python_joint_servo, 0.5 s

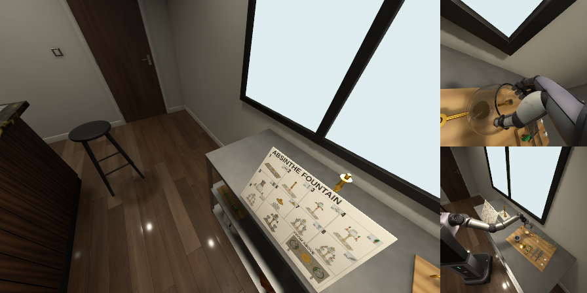R joints 139 116 72 54 34 70 -140, 130 -788 154, 0 0 -100, -16 -99 0, 64, tips 13 2 105, 17 79 105, 3 78 105, -10 74 102. Torso joints 826. Base. Head 0 41. Camera 134 -4 688, 76 0 -65, 0 -100 0
arm.servo_j([2.430, 2.026, 1.255, 0.951, 0.602, 1.230, -2.442])
arm.gripper.move(0.064)
arm.move_thumb(0.013, 0.002, 0.105)
arm.move_index(0.017, 0.079, 0.105)
arm.move_middle(0.003, 0.078, 0.105)
arm.move_ring(-0.010, 0.074, 0.102)
torso.move(0.826)
base.move(0.000, 0.000, 0.000)
head.move(-0.004, 0.714)

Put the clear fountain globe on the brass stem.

arm.servo_j([2.424, 1.949, 1.228, 1.026, 0.612, 1.339, -2.344])
arm.gripper.move(0.049)
arm.move_thumb(0.015, 0.038, 0.099)
arm.move_index(0.016, 0.056, 0.104)
arm.move_middle(0.004, 0.067, 0.105)
arm.move_ring(-0.010, 0.075, 0.102)
